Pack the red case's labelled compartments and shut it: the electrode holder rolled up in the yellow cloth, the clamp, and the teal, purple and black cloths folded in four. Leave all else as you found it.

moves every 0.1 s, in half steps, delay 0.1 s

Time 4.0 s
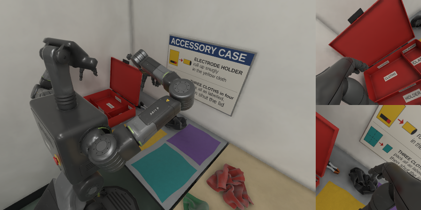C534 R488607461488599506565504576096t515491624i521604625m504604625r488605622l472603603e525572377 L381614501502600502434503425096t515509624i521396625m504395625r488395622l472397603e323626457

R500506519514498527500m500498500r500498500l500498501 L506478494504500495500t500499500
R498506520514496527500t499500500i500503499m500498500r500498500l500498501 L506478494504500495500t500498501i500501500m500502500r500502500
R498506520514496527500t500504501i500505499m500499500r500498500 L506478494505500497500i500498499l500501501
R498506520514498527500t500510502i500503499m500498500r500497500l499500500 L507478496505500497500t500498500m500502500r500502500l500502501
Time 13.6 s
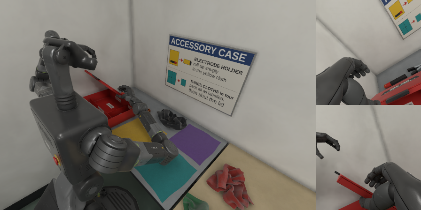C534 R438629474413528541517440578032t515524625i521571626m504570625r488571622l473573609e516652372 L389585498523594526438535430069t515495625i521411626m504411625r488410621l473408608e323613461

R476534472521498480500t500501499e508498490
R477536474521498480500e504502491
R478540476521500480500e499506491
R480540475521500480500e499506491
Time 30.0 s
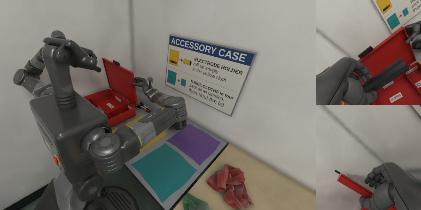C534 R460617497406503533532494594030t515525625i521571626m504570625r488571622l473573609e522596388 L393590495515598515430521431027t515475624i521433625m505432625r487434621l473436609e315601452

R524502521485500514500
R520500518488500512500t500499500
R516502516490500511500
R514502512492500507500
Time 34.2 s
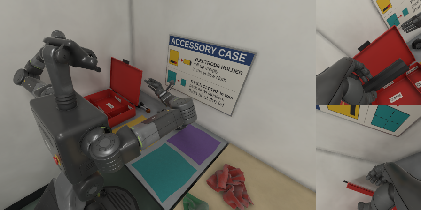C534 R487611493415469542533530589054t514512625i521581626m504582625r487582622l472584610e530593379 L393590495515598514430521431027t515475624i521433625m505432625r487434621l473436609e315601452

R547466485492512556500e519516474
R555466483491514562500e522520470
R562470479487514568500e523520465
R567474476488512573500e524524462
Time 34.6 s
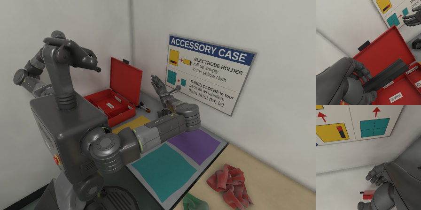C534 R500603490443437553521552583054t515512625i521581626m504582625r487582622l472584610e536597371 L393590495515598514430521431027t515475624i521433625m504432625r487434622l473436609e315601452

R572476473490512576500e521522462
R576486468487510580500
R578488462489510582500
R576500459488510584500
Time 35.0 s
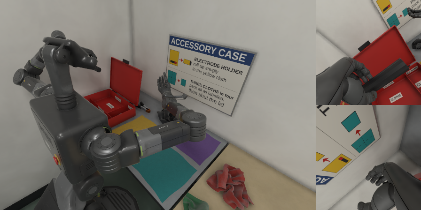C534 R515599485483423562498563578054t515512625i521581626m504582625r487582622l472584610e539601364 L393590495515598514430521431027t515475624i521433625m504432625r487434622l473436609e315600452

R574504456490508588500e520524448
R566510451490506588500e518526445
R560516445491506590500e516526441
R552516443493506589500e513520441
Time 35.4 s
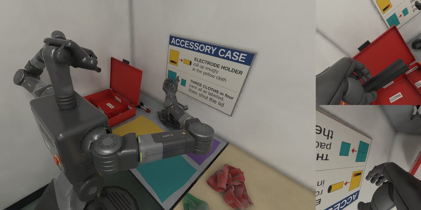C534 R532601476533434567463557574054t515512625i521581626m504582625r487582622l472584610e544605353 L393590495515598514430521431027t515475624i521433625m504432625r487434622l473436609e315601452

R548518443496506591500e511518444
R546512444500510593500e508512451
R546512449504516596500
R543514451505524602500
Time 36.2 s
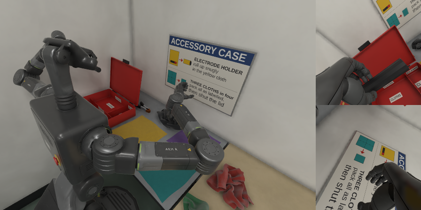C534 R551614453582534545460477589054t515512625i521581626m504582625r487582622l472584610e546610336 L393590495515598514430521431027t515475624i521433625m504432625r487434622l473436609e315601452

R490536445496532586500
R479536445495530580500
R470532446492528572500
R464528447489526567500
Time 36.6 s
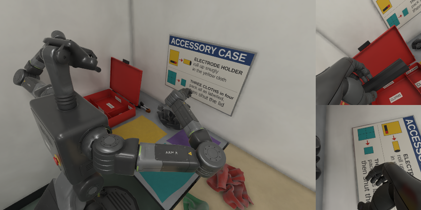C534 R546623441557577528498468595054t515512625i521581626m504582625r487582622l472584610e547610333 L393590495515598515430521431027t515475624i521433625m504432625r487434622l473436609e315601452

R461522447488524561500
R460518449486522555500
R459514452486520546500
R463510457486516539500
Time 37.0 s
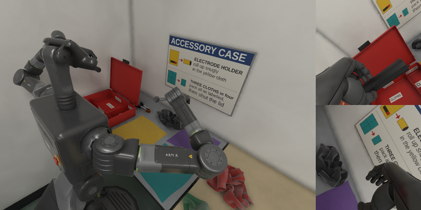C534 R536628430526596513524481595054t515512625i521581626m504582625r487582622l472584610e547610331 L393590495515598515430521431027t515475624i521433625m504432625r487434622l473436609e315601452

R466506460487514533500
R471504464487512529500e500504496
R477502470490508522500e499506498
R482502478491506517500
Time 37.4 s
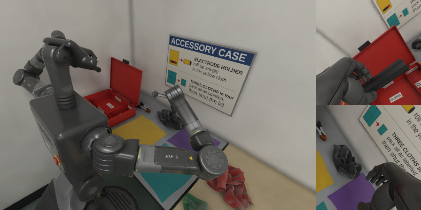C534 R529630423507600504534494594054t515512625i521581626m504582625r487582622l472584610e547610330 L393590495515598515430521431027t515475624i521433625m504432625r487434622l473436609e315601452

R488502484493504511500
R494498490497502507500
hold
hold
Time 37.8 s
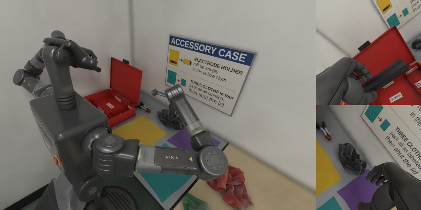C534 R526630420500600500537500593054t515512625i521581626m504582625r487582622l472584610e547610329 L393590495515598515430521431027t515475624i521433625m504432625r487434622l473436609e315601452

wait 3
R503502501
hold
hold
Lt503471490i499517494r500503499
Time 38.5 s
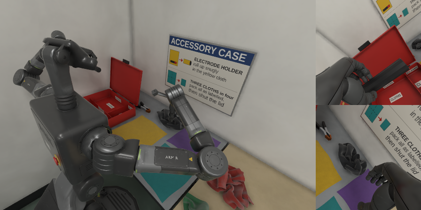C534 R527630420500600500536500593054t515512625i521581626m504582625r487582622l472584610e547610329 L393590495515598515430521431027t515475624i521433625m504432625r487434622l473436609e315601452

hold
hold
B496500500
B485500500
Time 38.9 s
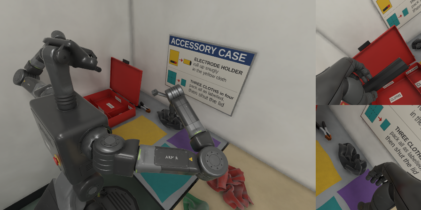C534 R527631420500600500536500593054t515512625i521581626m504582625r487582622l472584610e546610329 L393591495515598514430521431027t516475624i521433625m504433625r487435621l473436609e314601451

B471500500
B458500500
B452500500
R498496492 B452500500
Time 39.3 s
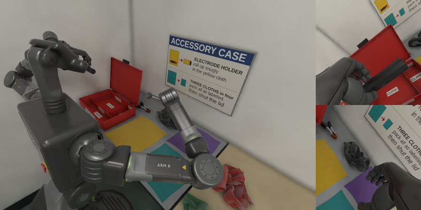C534 R515630408500600500536500593054t515512625i521581626m504582625r487582622l472584610e535610316 L381590482515598515430521431027t516475624i521433625m504433625r487435621l473436609e303601438

B459500500
B471500500
B487500500
hold
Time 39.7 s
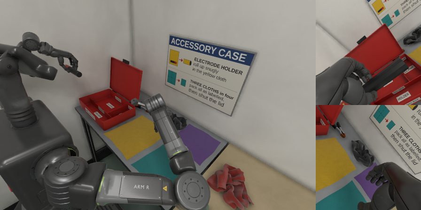C534 R506630397501600501536499593054t515512625i521581626m504582625r487582622l472584610e526610307 L371590471515598515431521431027t516475624i521433625m504433625r487435621l473436609e295601430

hold
hold
hold
Lt501471490
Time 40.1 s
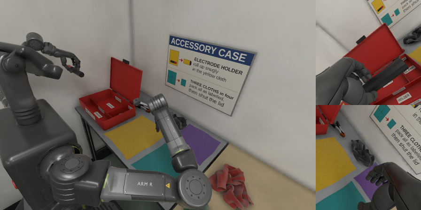C534 R508631399500600500536500593054t515512625i521581626m504582625r487582622l472584610e527610307 L374591474515598514430521431027t516475624i521433625m504433625r487435621l473436609e295601430

hold
hold
hold
L514506496
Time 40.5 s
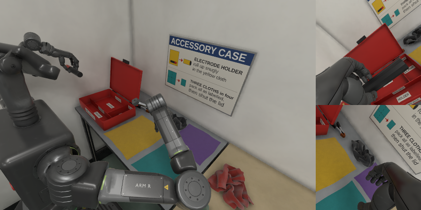C534 R507630398500600500536500593054t515512625i521581626m504582625r487582622l472584610e527610307 L373590473515598515430521431027t516475624i521433625m504433625r487435621l473436609e295601429

L522516489
L534526482498500501500
L541534480
L552540478499500503500
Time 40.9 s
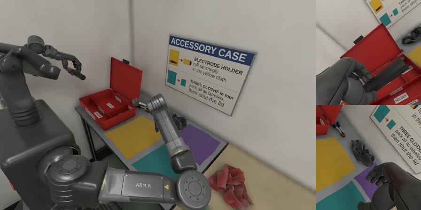C534 R507630398500600500536500593054t515512625i521581626m504582625r487582622l472584610e527610307 L378595471515598514430520431026t515474624i521433625m504433625r487435621l473436609e295601429

L554544477499500503500t501469489i500519494m500511496r500501500l500502500
L556544476
L553544475498500501500
L553544475
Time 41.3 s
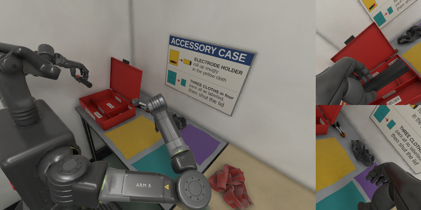C534 R507630398500600500536500593054t515512625i521581626m504582625r487582622l472584610e527610307 L390606466513598513430518431026t514474624i521434625m504433625r487436621l472438609e298600433

L554544477498500504500
L556544476
L556546476
L553546475498500501500
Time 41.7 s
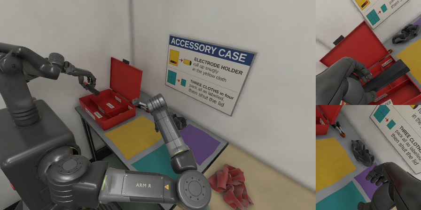C534 R507630398500600500536500593054t515512625i521581626m504582625r487582622l472584610e527610307 L401616461511599512430516431026t514474624i521434625m504433625r487435621l472438609e304600440

L553544475t504469489
L553542475498500501500
L556544476499500503500
L557542478498500504500e562508544
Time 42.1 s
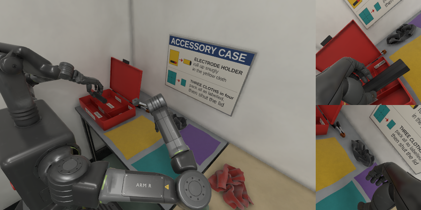C534 R507630398500600500536500593054t515512625i521581626m504582625r487582622l472584610e527610307 L412626456510599510430515430026t514474624i521434625m504434625r487436621l472438609e315602449

L557540478e564510541
L557538478497500502500
L558538477498500504500
L558536477498500504500
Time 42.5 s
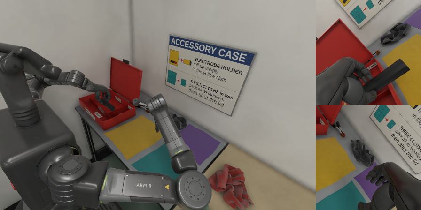C534 R507630398500600500536500593054t515512625i521581626m504582625r487582622l472584610e527610307 L424635452508599508429511430026t515474624i521434625m504434625r487436621l473438609e329605457

L561536477496500505500
L559534478496500505500
L561534477498500504500
L559534478498500504500
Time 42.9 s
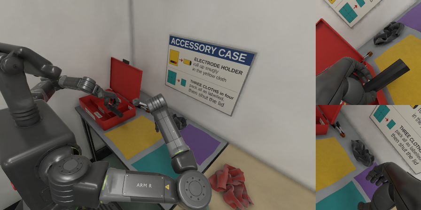C534 R507630398500600500536500593054t515512625i521581626m504582625r487582622l472584610e527610307 L437643447505600505429507430026t514474624i521434625m504434625r487436621l472438609e346610462

L560536476497502502500
L559534478497502502500
L558534479496500505500e570516500
L555538479e566516497
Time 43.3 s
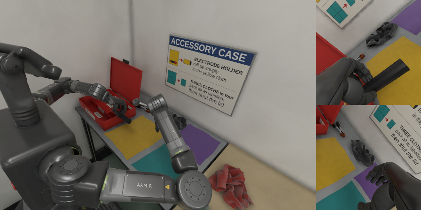C534 R507630398500600500536500593054t515512625i521581626m504582625r487582622l472584610e527610307 L449651443502600502428503430026t515474624i522434625m504434625r487436621l473438609e362615463

L551542481497500502500
L544548483497500502500
L538548486t505469489i499519494r500501500
L532554488
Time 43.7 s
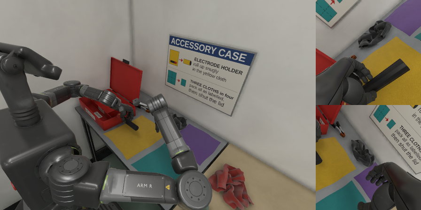C534 R508631398500600500536500593054t515512625i521581626m504582625r487582622l472584610e527610307 L458660440500600500429500430026t515474624i522434625m504434625r487436621l473438609e370619462

L529558490500500500500
L521558492
L515556493e513526490
L510546497e508518493
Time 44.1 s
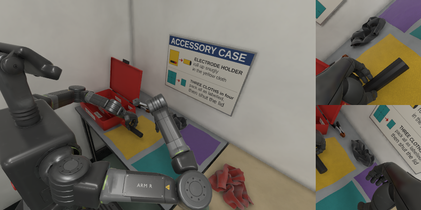C534 R508630398500600500536500593054t515512625i521581626m504582625r487582622l472584610e527610307 L464674438499600500429499430025t516474624i522434625m504434625r487436621l473438609e377627459

L508532498
L503516498
hold
hold
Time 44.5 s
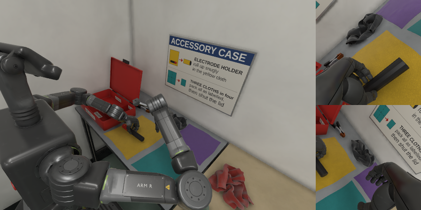C534 R508630398500600500536500593054t515512625i521581626m504582625r487582622l472584610e527610307 L466679438500600500429500430025t516474624i522434625m504434625r487436621l473438609e378629458

hold
Lt502469489i498520493
hold
L494496501
Li500520493r501503499
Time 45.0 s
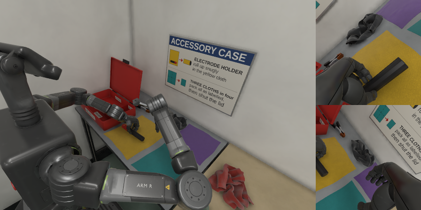C534 R508630398500600500536500593054t515512625i521581626m504582625r487582622l472584610e527610307 L466679438500600500429500430025t516474624i520433625m504434625r487436621l473438609e378629458

hold
hold
hold
L499500498
L496504498
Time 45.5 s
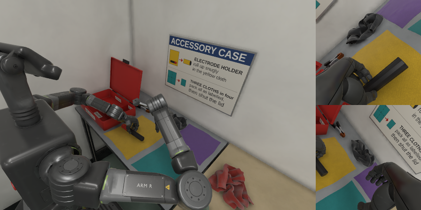C534 R508630398500600500536500593054t515512625i521581626m504582625r487582622l472584610e527610307 L465679438500600500429500430025t516474624i520434625m504434625r488438621l473438609e377629458

L496508498
L496508498
L497508499
L497506499
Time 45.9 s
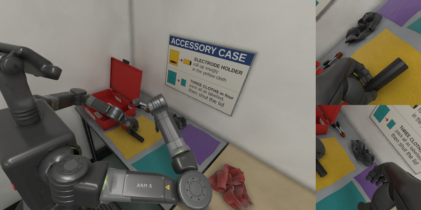C534 R508630398500600500536500593054t515512625i521581626m504582625r487582622l472584610e527610307 L465681438500600500429500430025t516474624i520434625m504434625r488438621l473438609e377630458

L497506499t501469489m501510497r500501500
L499506498
L499506498
L497496499
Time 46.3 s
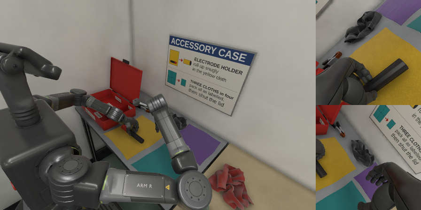C534 R507630398500600500536500593054t515512625i521581626m504582625r487582622l472584610e527610307 L465683438500600500429500430025t516474624i520434625m504434625r488438620l473438609e377631458

hold
hold
hold
hold
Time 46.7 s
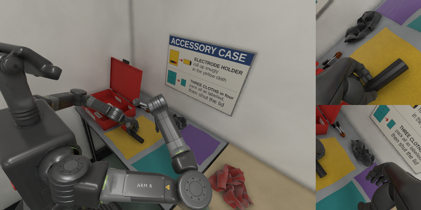C534 R508631398500600500536500593054t515512625i521581626m504582625r487582622l472584610e527610307 L465682438499600500429500430025t516474624i520434625m504434625r488438621l473438609e377631458

hold
L497500499499500498500
L497504499498500497500
L497504499
L497506499t500469489r499500501
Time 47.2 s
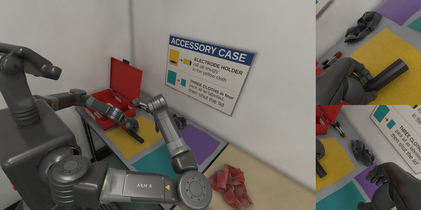C534 R507630398500600500536500593054t515512625i521581626m504582625r487582622l472584610e527610307 L465683438501600500429500430025t516474624i520434625m504434625r488438621l473438609e376631458

hold
hold
L496512498500500500500t500476493i500515495m500507497
L496516498t500492498i500505499m500503499
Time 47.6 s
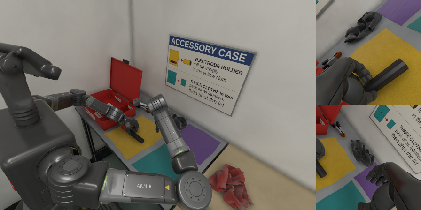C534 R508630398500600500536500593054t515512625i521581626m504582625r487582622l472584610e527610307 L465683438501600500429500430025t516474624i520434625m504434625r487437621l473438609e376631458

Lt500501500i500499500m500499500l500499500
L496514498499500503500t500501500m500498500r500499500l500498500
Lt500501500i500498500m500498500r500497500l500497500
Lt499500500i500498500m500498500r501497499l500497500
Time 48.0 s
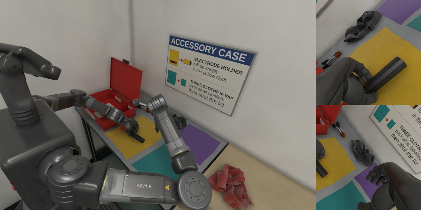C534 R508631398500600500536500593054t515512625i521581626m504582625r487582622l472584610e527610307 L465684437500600500429500430032t516479625i520431626m504432625r487436621l472436609e377632457

Lt499503499i500495499m500495500r501494500l500493500
Lt499508499i500489499m500490500r500488500l500487500
Li501491500r500488501l500487500
Lt500504500i501496500l500490500
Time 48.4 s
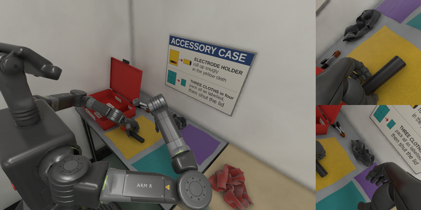C534 R508630398500600500536500593054t515512625i521581626m504582625r487582622l472584610e527610307 L465685438500600500429500430045t515484624i520423625m504425625r488427621l472426610e377632457

Lt500500501
Li500501500
Lt500499500
hold
hold
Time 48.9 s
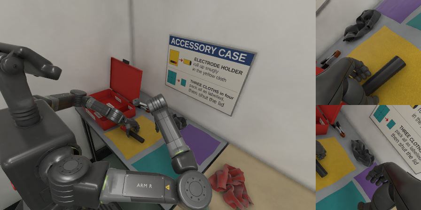C534 R508630398500600500536500593054t515512625i521581626m504582625r487582622l472584610e527610307 L465685437500600500429500430048t515485624i521422625m504422625r488421622l472419610e376632457

R489504497 L497490499
R479512496i500499500m500499500r500499500l500499500 L497480499
R468520494500502500500 L499470498
R461524493t500501500m500498500l500499500 L499464498
R457526491500502500500t501506500i500498500m500499500r500499500l500499500 L496460500
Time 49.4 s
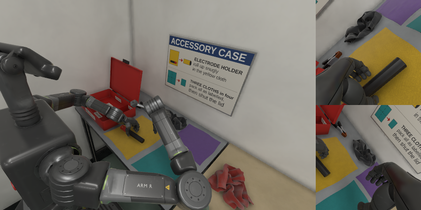C534 R503634397500600500537500593054t515512625i521581626m504581625r487581622l472583610e527612307 L465681437500600500429500430048t515485624i521422625m504422625r488421622l472419610e377630458

R454530490500502500500t500502500m500498500r500498500 L491460501
R452532489500504500500t500504500i500497500l500499500 L482466501500504500500
R450532491t500499500i500499500m500498500l500499500 L477472500500508500500t500499500
R450532491500502500500r500499500l500499500 L468480501499510498500e465480512
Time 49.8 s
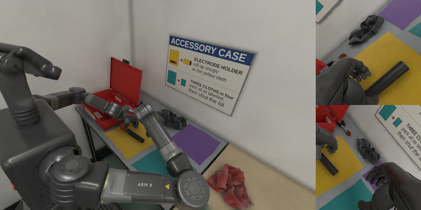C534 R494640395500600501539500592048t515516625i521578626m504579625r487580622l472582610e526615310 L463674438500600500427500431048t515485624i521422625m504422625r488421622l472419610e374627459

R453532491t500500499i500499500m500499500r500499500 L461484500499510498500
R454532493500504500500t500501500m500499500r500499500l500499500 L456488501500510500500
R452534494t500501500r500499500 L456488501500512500500r500501500l500501500
R455536499l500499500 L456490501500512500500
